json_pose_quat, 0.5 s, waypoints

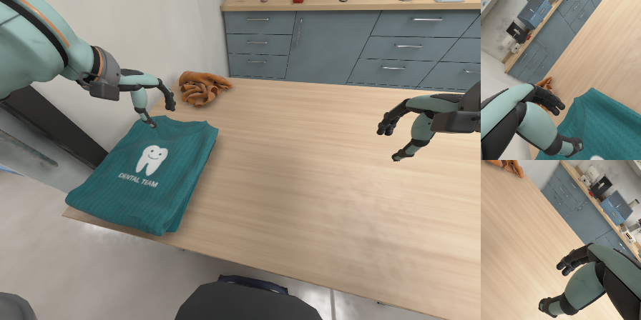R 477 -216 170, 0 1 -100, 100 1 0, 49, tips 12 9 104, 18 70 105, 3 70 105. L 503 245 177, 0 0 -100, -97 25 0, 49, tips 13 -9 104, 17 -70 105, 3 -70 105. Base. Head 9 36. Camera 240 12 404, 57 13 -81, 16 -99 -5
{"right": {"position": [0.477, -0.216, 0.170], "rotation": [0.004, -0.704, -0.710, -0.001], "gripper": 0.049, "thumb": [0.012, 0.009, 0.104], "index": [0.018, 0.070, 0.105], "middle": [0.003, 0.070, 0.105]}, "left": {"position": [0.503, 0.245, 0.177], "rotation": [0.001, 0.612, -0.791, 0.000], "gripper": 0.049, "thumb": [0.013, -0.009, 0.104], "index": [0.017, -0.070, 0.105], "middle": [0.003, -0.070, 0.105]}, "base": [0.000, 0.000, 0.000], "head": [0.165, 0.636]}

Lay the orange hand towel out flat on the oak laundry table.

{"right": {"position": [0.474, -0.214, 0.172], "rotation": [0.002, -0.704, -0.710, 0.000], "thumb": [0.012, 0.008, 0.105], "index": [0.018, 0.070, 0.106]}, "left": {"position": [0.500, 0.248, 0.178], "rotation": [0.001, 0.612, -0.791, 0.002], "gripper": 0.048}, "base": [0.014, -0.012, -0.062]}
